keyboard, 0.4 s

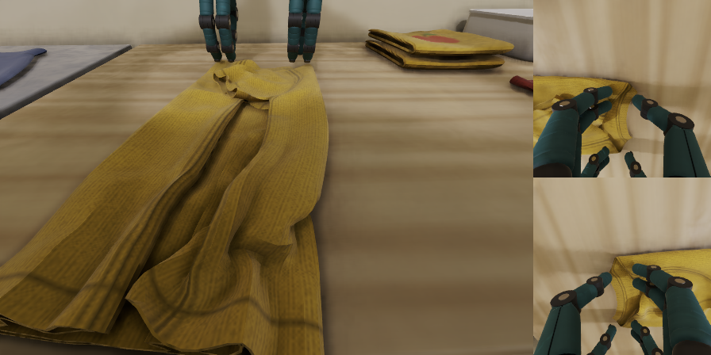R 54 76 411, -1 100 1, -11 1 -99, 28, tips 0 -23 145, 12 22 146, -12 22 147. L -66 79 428, 0 100 0, 11 0 99, 28, tips 0 23 145, 12 -22 146, -12 -22 146. Base. Head 0 40. Camera 895, 0 64 76, 100 0 0

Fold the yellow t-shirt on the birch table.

R> d1 f7 x1 L> d1 f7 s1
